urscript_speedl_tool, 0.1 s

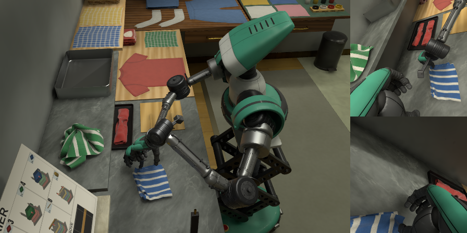R -190 1156 965, 3 100 0, -96 3 27, 34, tips 15 22 124, 21 71 126, 4 71 125, -12 72 121, -28 74 109. L -96 901 782, 8 99 -8, 74 -12 -66, 45, tips 15 -17 124, 21 -77 125, 4 -77 125, -13 -77 122, -28 -79 110. Base. Camera 1210, 0 66 75, 100 0 0

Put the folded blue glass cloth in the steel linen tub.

speedl(in_tool([0.016, -0.014, -0.067, -0.01, -0.01, -0.57]), a=5) # right
rq_move(164) # right
set_thumb([0.000, 0.000, 0.000]) # right
set_index([0.000, 0.000, 0.000]) # right
set_middle([0.000, 0.000, 0.000]) # right
set_ring([0.000, 0.000, 0.000]) # right
set_little([0.000, 0.000, 0.000]) # right
speedl(in_tool([0.000, 0.000, 0.000, 0.00, 0.00, 0.00]), a=5) # left
rq_move(135) # left
set_thumb([0.000, 0.000, 0.000]) # left
set_index([0.000, 0.000, 0.000]) # left
set_middle([0.000, 0.000, 0.000]) # left
set_ring([0.000, 0.000, 0.000]) # left
set_little([0.000, 0.000, 0.000]) # left
set_base([0.000, 0.000, 0.00])
